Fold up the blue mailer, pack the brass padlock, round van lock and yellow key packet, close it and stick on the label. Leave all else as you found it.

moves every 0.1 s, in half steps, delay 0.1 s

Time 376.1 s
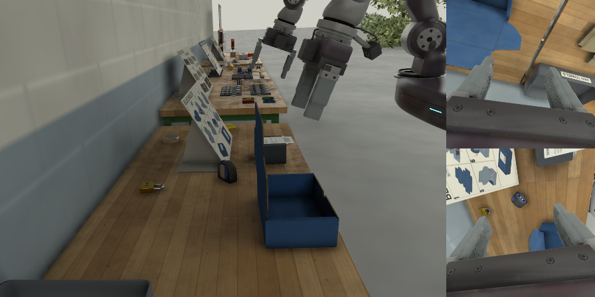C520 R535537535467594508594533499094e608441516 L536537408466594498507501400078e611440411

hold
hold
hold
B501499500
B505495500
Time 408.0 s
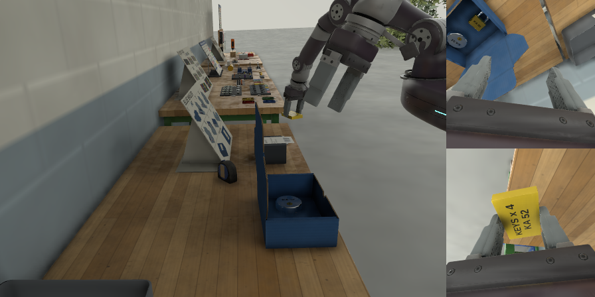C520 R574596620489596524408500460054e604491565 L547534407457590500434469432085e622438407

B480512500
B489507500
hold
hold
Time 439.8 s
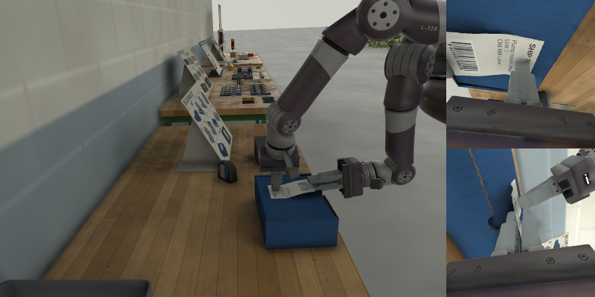C520 R553599456401514498486401500008e606523452 L530601459497592538400497498000e575496424

R500494500
R502494499
R513496500
R524496500
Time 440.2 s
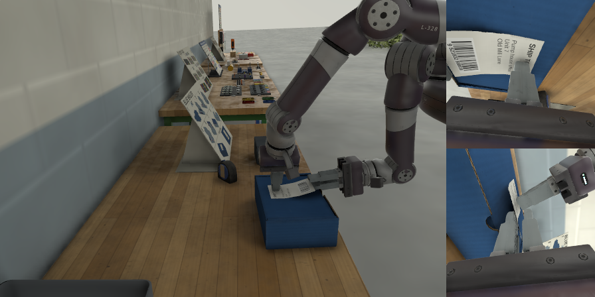C520 R553598456401514498486401500012e607522452 L530601459497592538400497498000e575496424

R529496500
R526494508 L504506500
R516490539499500498500 L506492499
R505484571 L513480500
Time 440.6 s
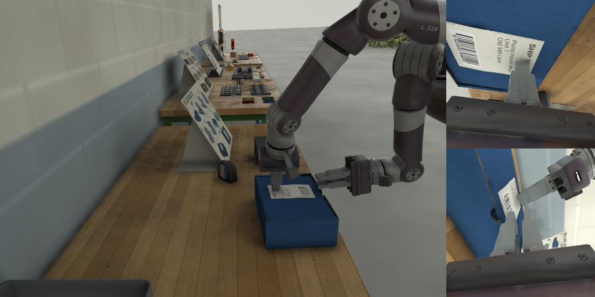C520 R559597457401514498486401500012e610521450 L530601459497592538400497498000e575496424

R503480585500500496500 L537482502
R503478585501500493512 L563494503
R501478577500500491500 L549504501
R498476570500500487512 L520510499
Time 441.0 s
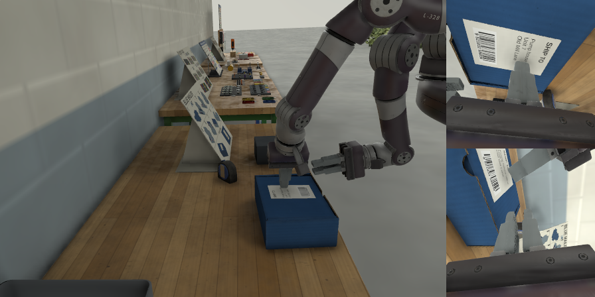C520 R559594474402519498481402500024e601517465 L537599459497593538400497498000e577489425

R495476564501500484500 L505514497
R495474564502500486510 L502512499
R497472563500500487500 L502506499
R498474565499500485511 L503500501
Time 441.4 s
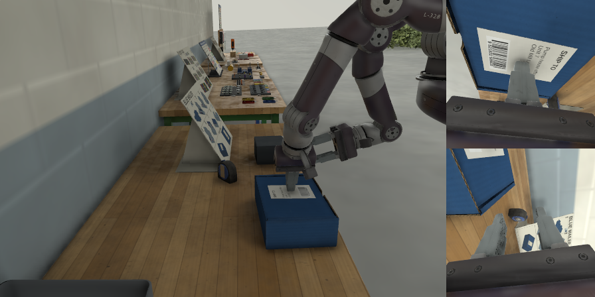C520 R558588489405530498470405499046e594506486 L539601459497593538400498498000e577490425

R496474566501500484500 L504488500
R497474559502500486500 L511478499
R499482536500500491500 L538484500
L562496499
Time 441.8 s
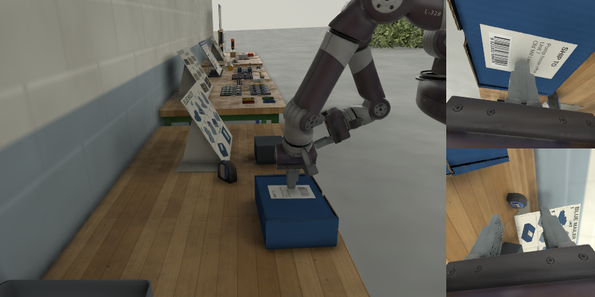C520 R558582504409542498458409499057e596491509 L541599459497593538400497498000e579486425

L547506497
L519512498
L504514498
L502512499
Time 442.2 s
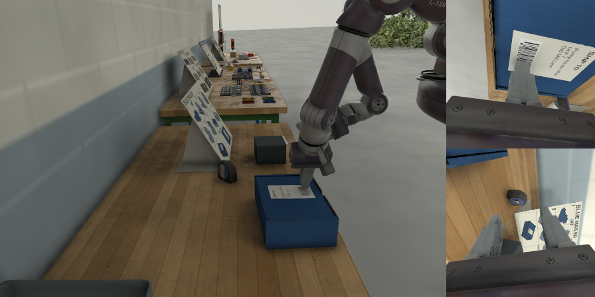C520 R558582504409542498458409499057e596491509 L549600459497593538400497498000e580485427

hold
L504502498
hold
hold
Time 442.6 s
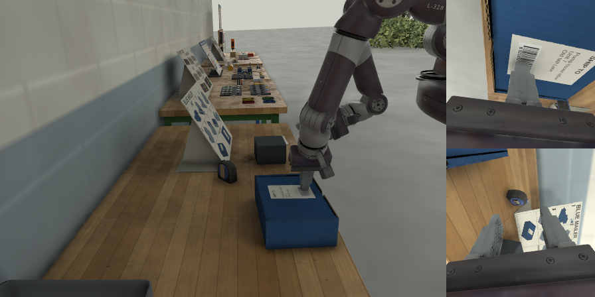C520 R558582504409542498458409499057e596491509 L549602459497593538400497498000e579486427

hold
R502498499
hold
R503498496
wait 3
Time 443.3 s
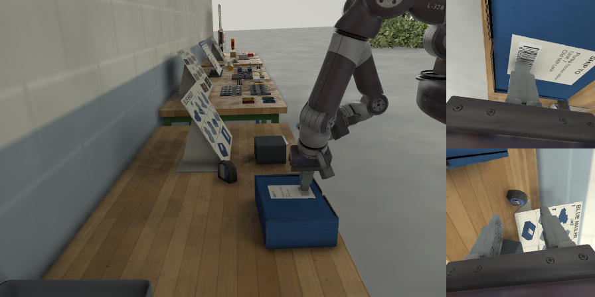C520 R558582504409542498458409499057e596491508 L549602459497593538400497498000e579486427

hold
L504504498
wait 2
L504484498
L505462491500500500510
L507450468
L514452442500500500515
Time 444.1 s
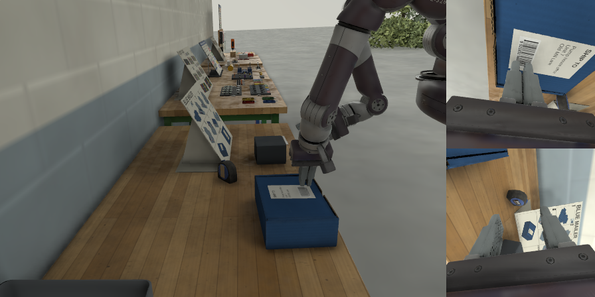C520 R557582504409542498458409499057e596491508 L549597458497593538400497498010e580483426

L518456423
L521458410500500500511
L521458404
L521460404499502498512
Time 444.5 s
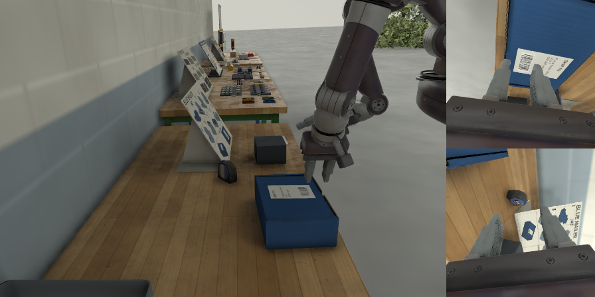C520 R558582504409542498458409499057e596491508 L553586437496592538400496498032e584469411

L521460406
R502498499 L521460406499500498512
L521460406
L519462414
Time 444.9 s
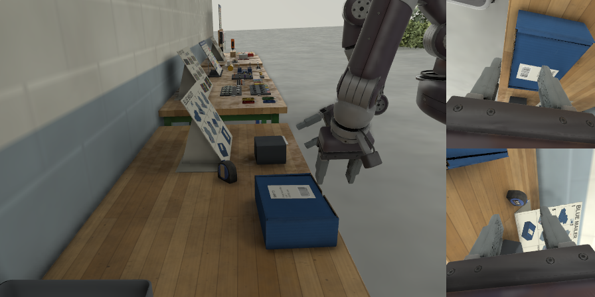C520 R558582504409542498458409499057e596491508 L558577416497592538400497498056e589461396

L513478447
L507494481
hold
L501498502500500500500
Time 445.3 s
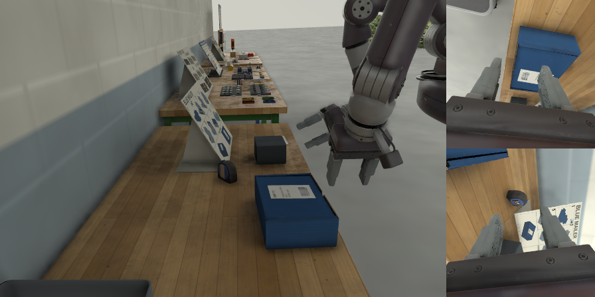C520 R558582504409542498458409499057e596491508 L559574409497593538400498498056e591459392

hold
hold
hold
hold
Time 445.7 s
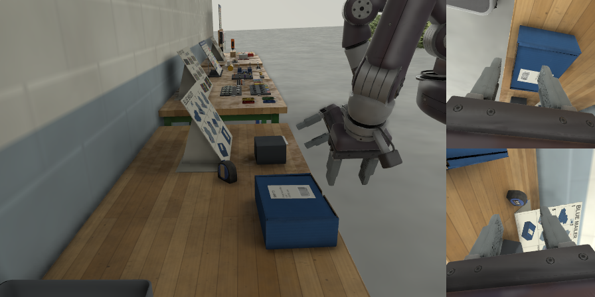C520 R558582504409542498458409499057e596491508 L559574409497593538400497498056e592459392

hold
hold
hold
hold
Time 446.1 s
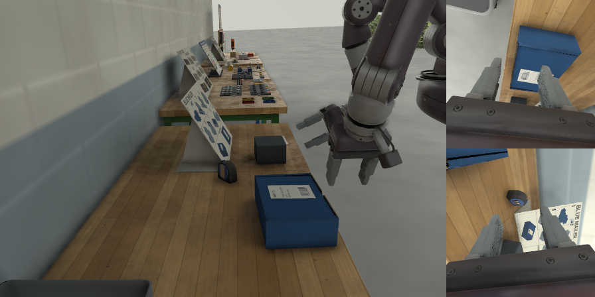C520 R558582504409542498458409499057e596491508 L559574409497593538400497498056e592459392

hold
hold
hold
hold
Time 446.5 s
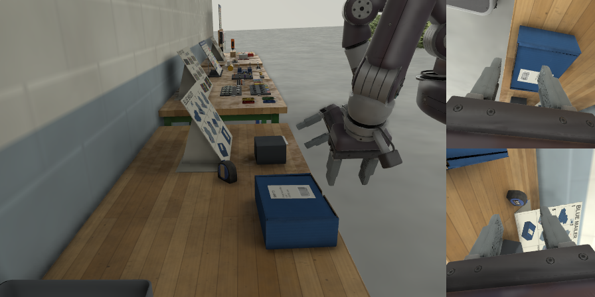C520 R558582504409542498458409499057e596491508 L559574409497593538400497498056e592459392

done
